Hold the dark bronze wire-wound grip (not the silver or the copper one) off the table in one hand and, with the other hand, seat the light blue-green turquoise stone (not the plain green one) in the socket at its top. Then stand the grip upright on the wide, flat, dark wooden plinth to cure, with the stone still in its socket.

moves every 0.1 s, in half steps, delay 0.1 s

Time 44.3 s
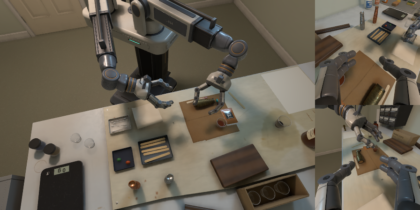C561 R513646343593536492491500400057t500462645i512536646m488537646e449621373 L548649332453560435419500559054t500536645i512465647m488465647e558612389

L498486508519466490500
L499486511519466490500
L499486511518466492500
L500488512517466494500
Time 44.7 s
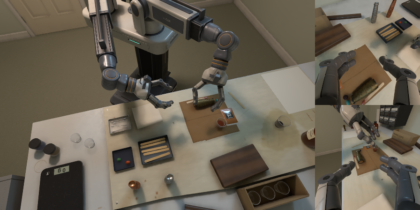C561 R513646343593536492491500400057t500462645i512536646m488537646e449621373 L548647334474572435407499537054t500536645i512465647m488465647e548604392

L500490512516466495500
L500490512518466496500
L502492513518464496500
L502494513517464498500
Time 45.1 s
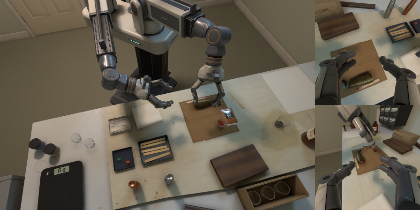C561 R513646343593536492491500400057t500462645i512536646m488537646e449621373 L549645336494581442400500510054t500536645i512465647m488465647e539599392

L501494514516464500500
L503494515518464501500
L504496514517464502500
L504496514516466504500
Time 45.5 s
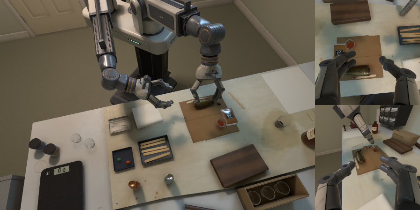C561 R513646343593536492491500400057t500462645i512536646m488537646e449621373 L550645339507587451401500487054t500536645i512465647m488465647e533596389

L506498515516466504500
L506500515516464504500
L504502514515464506500
L505502516515464506500
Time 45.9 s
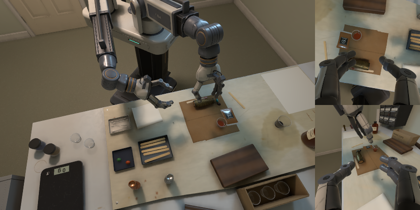C561 R513646343593536492491500400057t500462645i512536646m488537646e449621373 L552645342515593466409500459054t500536645i512465647m488465647e531593385

L505502516514464508500
L506504515513464509500
L506506515511464509500
L506508515511464509500
